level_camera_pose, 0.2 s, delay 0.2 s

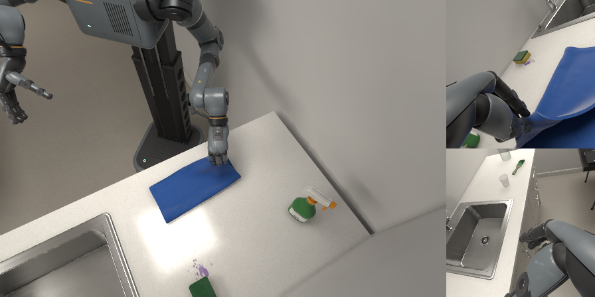R -517 626 466, 57 65 -51, -82 41 -40, 96, tips 17 -13 122, 29 106 124, 6 107 125, -18 107 121. L 0 872 430, 8 98 -17, 0 17 98, 0, tips 17 -38 124, 24 -54 126, 6 -52 126, -13 -48 121. Camera 1890, 2 88 48, 100 -3 0
R371657367557565449418541460096t500500500i500500500m500500500r500500500 L500718358508598483500517598000t500500500i500500500m500500500r500500500

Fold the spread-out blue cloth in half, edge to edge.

R371657366 L500723361509598481504519598000t505461479i498524488m500513493
